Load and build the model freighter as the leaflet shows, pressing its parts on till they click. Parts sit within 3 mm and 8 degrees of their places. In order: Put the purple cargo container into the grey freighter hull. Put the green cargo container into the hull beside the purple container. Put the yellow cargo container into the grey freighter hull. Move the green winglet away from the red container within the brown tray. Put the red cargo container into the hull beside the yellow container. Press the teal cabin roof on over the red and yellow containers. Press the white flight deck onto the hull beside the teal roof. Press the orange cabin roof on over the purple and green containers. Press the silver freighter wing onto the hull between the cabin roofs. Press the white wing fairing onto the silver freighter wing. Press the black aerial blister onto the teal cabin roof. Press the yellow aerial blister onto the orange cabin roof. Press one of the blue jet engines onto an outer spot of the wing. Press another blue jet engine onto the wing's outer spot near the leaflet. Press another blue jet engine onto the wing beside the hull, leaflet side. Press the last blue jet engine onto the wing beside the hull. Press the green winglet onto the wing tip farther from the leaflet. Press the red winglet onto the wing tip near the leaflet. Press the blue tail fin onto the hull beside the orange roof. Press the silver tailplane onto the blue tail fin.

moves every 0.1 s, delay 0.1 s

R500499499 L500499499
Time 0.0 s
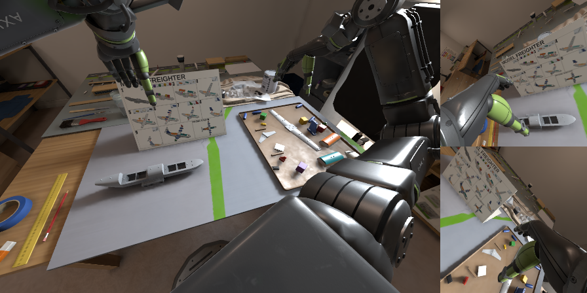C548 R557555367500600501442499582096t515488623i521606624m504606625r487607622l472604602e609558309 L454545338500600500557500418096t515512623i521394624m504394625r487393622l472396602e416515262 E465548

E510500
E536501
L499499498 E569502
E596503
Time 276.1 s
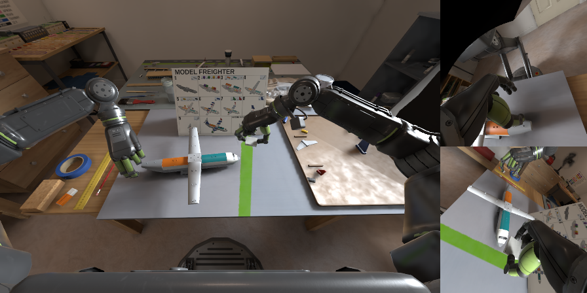C549 R524595339501600499402501517022t517521607i517571608m506545563r490542556l478542551e610561293 L429599316499600499457500590055t515489624i523418625m506418625r490459566l478461560e381555280 E500549

R436498495500489500500
R436499495501488501500
R437500495501488501500
R441504495500489500500e447499519
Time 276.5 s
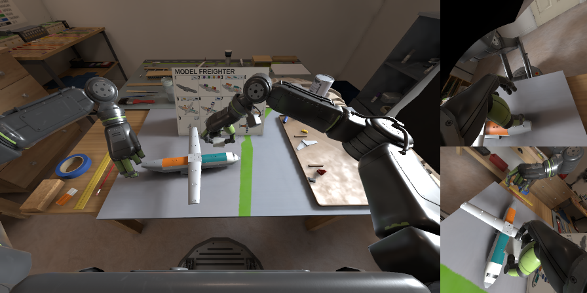C549 R496595337502600499400502499022t517521607i517571608m506545563r490542556l478542551e589561307 L429599316499600499457500590055t515489624i523418625m506418625r490459566l478461560e381555280 E500549

R447509495500491500500e449500514
R464519496500494501500e466509506
R483528498501496501500
R496528499
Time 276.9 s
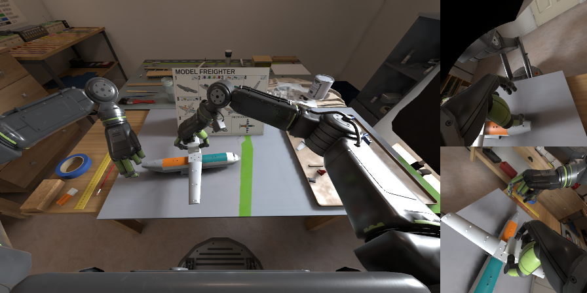C549 R476602335502600499401502487022t517521607i517571608m506545563r490542556l478542551e568563313 L430599316499600499457500590055t515489624i523418625m506418625r490459566l478461559e382555280 E500549

R500521499
R501511499
hold
hold
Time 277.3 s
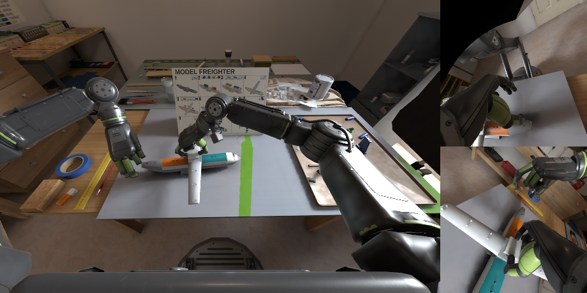C549 R475610335502600500401502486022t517521607i517571608m506545563r490542556l478542551e567568313 L430599316499600499457500590055t515489624i523418625m506418625r490459566l478461560e381555280 E500549

hold
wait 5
R502499499
hold
hold
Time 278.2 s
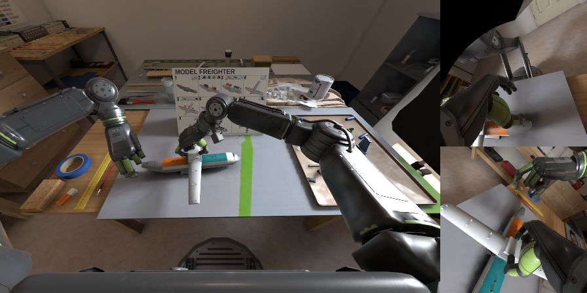C549 R476610335502600500401502486022t517521607i517571608m506545563r490542556l478542551e567568313 L429599316499600499457500590055t515489624i523418625m506418625r490459566l478461560e381555280 E500549

hold
R504500498499500501500
R506501497t501507498i500493498r500501500
R505501497
hold
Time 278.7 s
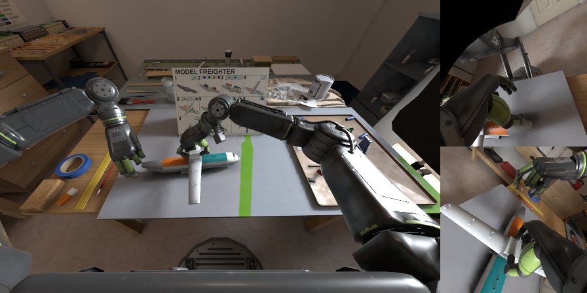C549 R477611335501600499401501486022t517521607i517571608m506545563r490542556l478542551e569569312 L430599316499600499457500590055t515489624i523418625m506418625r490459566l478461560e381555280 E500549

hold
hold
hold
R500499500500499499500
R498500500
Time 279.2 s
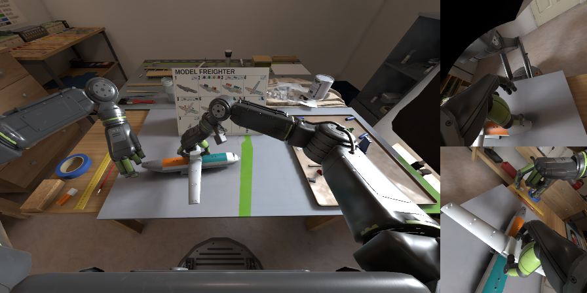C549 R477611334501600499401501486022t517521607i517571608m506545563r490543556l478542551e569569312 L429599316499600499457500590055t515489624i523418625m506418625r490459566l478461560e381555280 E500549

R498501500500499499500
R499502500
R500502500
R500502500
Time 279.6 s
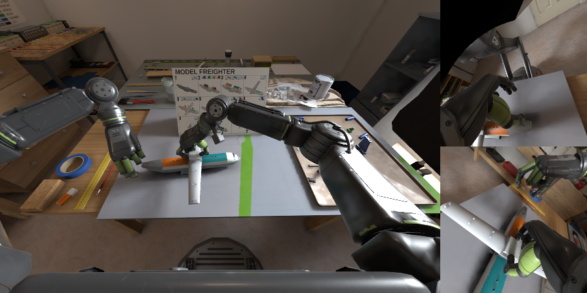C549 R476612335503600499401503485022t517521607i517571608m506545563r490543556l478542551e567569312 L429599316499600499457500590055t515489624i523418625m506418625r490459566l478461560e381555280 E500549

R499501500
R499501500
R500501500
R500501499
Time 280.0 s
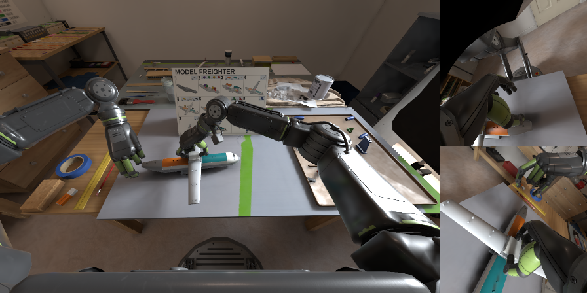C549 R476613335503600499401503485022t518521607i517571608m506545563r490543556l478542551e566570312 L429599316499600499457500590055t515489624i523418625m506418625r490459566l478461560e381555280 E500549

R501501499
hold
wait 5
Rt500503499i501497499
Rt499500500i500499500
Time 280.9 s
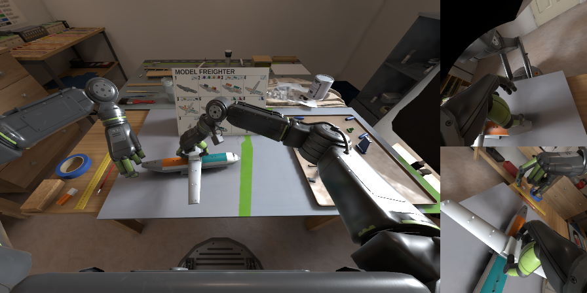C549 R476613335503600499401503485022t518521607i517571608m506545563r490543556l478542551e566570312 L429599316499600499457500590055t515489624i523418625m506418625r490459566l478461560e381555280 E500549

Rt500498500i500502500
R501500499t498496500i499504500
Rt498494501i499506500m500499503r500499502l500499501
Rm500499506r500498504l501498505
